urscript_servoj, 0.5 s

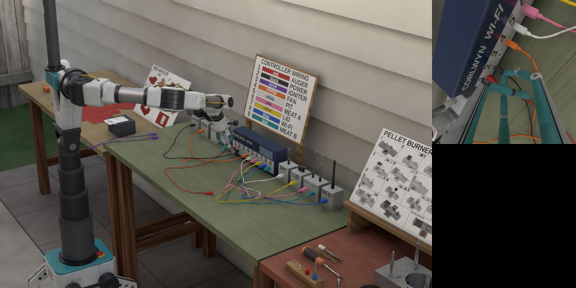R joints 92 48 -111 76 -97 49 29, 708 -285 47, 41 3 -91, -91 -7 -41, 31, tips 0 53 154, 6 2 199, -5 3 199. Torso joints 415. Base. Camera -788 -2753 1330, 45 80 -40, 87 -50 0
servoj([1.6103, 0.8370, -1.9351, 1.3283, -1.6899, 0.8585, 0.5095])
rq_move(211)
set_thumb([0.000, 0.053, 0.154])
set_index([0.006, 0.002, 0.199])
set_middle([-0.005, 0.003, 0.199])
set_torso([0.415])
set_base([0.000, 0.000, 0.0000])

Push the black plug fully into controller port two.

servoj([1.6087, 0.8001, -1.9393, 1.2592, -1.6498, 0.8472, 0.4654])
rq_move(207)
set_index([-0.006, -0.009, 0.191])
set_middle([0.005, -0.009, 0.192])
set_base([0.000, 0.000, -0.0003])
